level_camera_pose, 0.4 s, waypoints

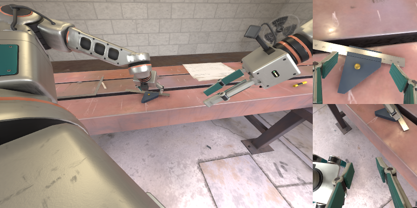R 185 221 283, -57 80 20, 32 0 95, 52. L -32 360 520, 11 81 57, 98 0 -19, 114. Camera 1266, 0 67 74, 100 0 0
R546555321443580520532500595052 L492590380511581557598500481114

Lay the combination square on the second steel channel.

L492598382
